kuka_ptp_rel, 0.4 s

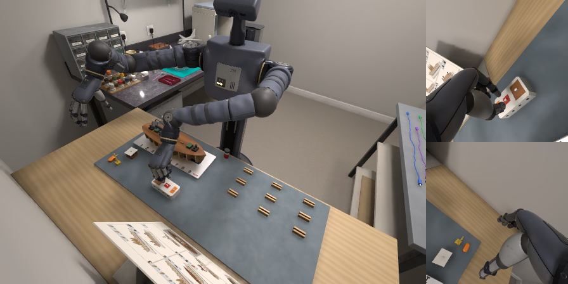R joints 77 51 -51 94 -119 88 -147, 618 -305 234, 0 0 -100, 100 0 0, 96, tips 15 -12 123, 21 106 124, 4 106 125, -13 107 122, -28 104 102. L joints 97 5 -112 80 56 -72 70, 632 -4 72, 9 32 -94, -99 17 -3, 4, tips 15 -33 125, 15 -60 126, 6 -44 74, -10 -41 66, -22 -39 59. Torso joints 619. Base. Camera 963 327 671, -67 -30 -67, -45 89 6

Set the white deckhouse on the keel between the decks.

R: PTP_REL {A1 -0.03, A2 -0.03, A3 -0.01, A4 -0.19, A5 0.00, A6 -0.09, A7 -0.12}
L: PTP_REL {A1 -1.10, A2 -1.78, A3 -0.03, A4 -3.34, A5 0.26, A6 -1.11, A7 0.73}
L: GRIP(3.4)
